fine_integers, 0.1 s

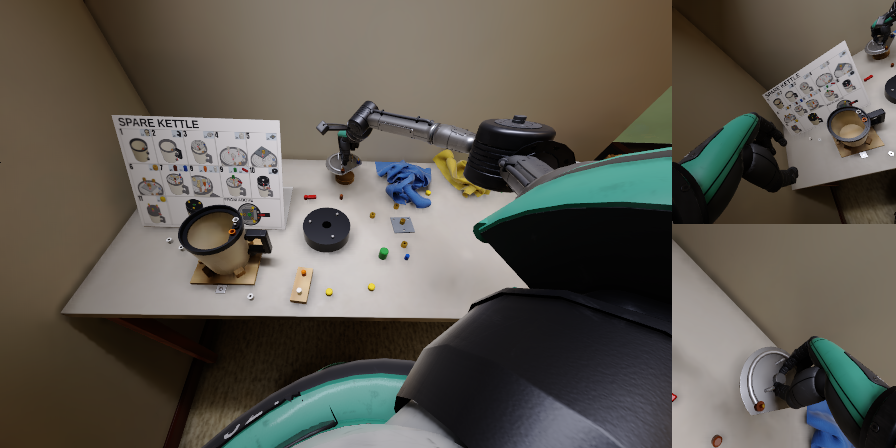R 639 -433 89, 0 -1 -100, 94 -33 1, 4, tips 15 34 124, 15 63 125, 7 44 65, -10 41 58, -21 40 52. L 461 177 402, 0 1 -100, -94 35 0, 22, tips 15 -21 124, 15 -73 126, 7 -43 74, -10 -40 66, -22 -39 59. Base. Head -32 48. Camera 91 -42 567, 52 -35 -78, -53 -85 3
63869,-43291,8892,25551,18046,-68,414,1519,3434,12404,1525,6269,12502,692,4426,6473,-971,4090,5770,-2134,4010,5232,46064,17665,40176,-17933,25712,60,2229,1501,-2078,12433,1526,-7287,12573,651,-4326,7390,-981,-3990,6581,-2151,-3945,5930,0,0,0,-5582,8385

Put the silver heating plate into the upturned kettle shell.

63486,-41864,14251,25314,18379,-68,0,1826,6121,11289,2017,3680,11402,688,4425,6307,-981,4107,5752,-2127,4084,5124,46052,17699,40171,-17932,25708,56,2199,1489,-2101,12432,1525,-7248,12570,644,-4336,7379,-988,-4007,6591,-2119,-3954,5895,4,7,1,-5577,8383
